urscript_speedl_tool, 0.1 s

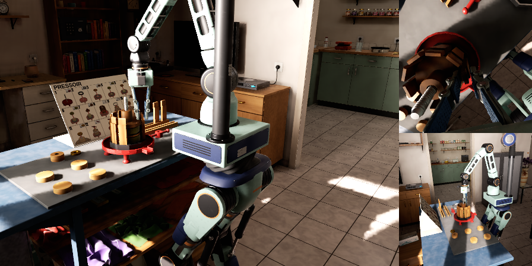R -232 382 1325, 0 100 1, 97 0 24, 22. Base. Camera 1363, 0 33 94, 100 -1 0

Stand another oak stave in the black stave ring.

speedl(in_tool([0.001, 0.000, -0.120, 0.00, 0.00, 0.00]), a=5)
rq_move(215)
set_base([0.000, 0.000, 0.00])
